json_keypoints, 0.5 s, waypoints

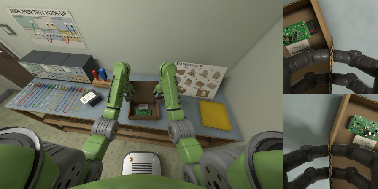R 514 -129 187, 0 0 -100, -34 94 0, 0, tips 18 -7 130, 18 6 131, -18 7 130, -18 -7 131. L 517 115 187, 0 0 -100, 35 94 0, 0, tips 19 7 130, 18 -7 131, -18 -7 131, -18 7 130. Base. Camera 107 1 784, 58 1 -81, 2 -100 0
{"right": {"points": [514.0, -128.5, 307.0, 517.5, -138.1, 187.0, 510.7, -119.3, 187.0], "thumb": [18.3, -7.3, 130.0], "index": [18.4, 6.4, 130.5], "middle": [-18.4, 7.0, 130.2], "ring": [-18.4, -7.3, 130.5]}, "left": {"points": [516.3, 115.2, 306.6, 520.3, 124.3, 186.6, 513.3, 105.5, 186.6], "thumb": [18.6, 7.2, 130.1], "index": [18.4, -6.5, 130.6], "middle": [-18.4, -6.8, 130.6], "ring": [-18.4, 7.5, 130.4]}, "base": [0.0, 0.0, 0.000]}

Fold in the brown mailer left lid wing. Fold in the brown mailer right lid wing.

{"right": {"points": [507.4, -105.2, 305.5, 508.2, -114.6, 185.4, 512.6, -95.1, 185.6], "thumb": [18.4, 9.2, 115.4], "index": [18.4, -21.5, 105.7], "middle": [-18.4, -20.2, 106.2], "ring": [-18.4, 21.5, 106.5]}, "left": {"points": [511.2, 91.3, 305.0, 511.0, 101.2, 185.0, 515.2, 81.6, 185.0], "thumb": [18.5, -9.6, 115.9], "index": [18.4, 21.4, 105.5], "middle": [-18.4, 21.1, 107.2], "ring": [-18.4, -21.3, 106.3]}, "base": [0.6, -0.8, 0.000]}
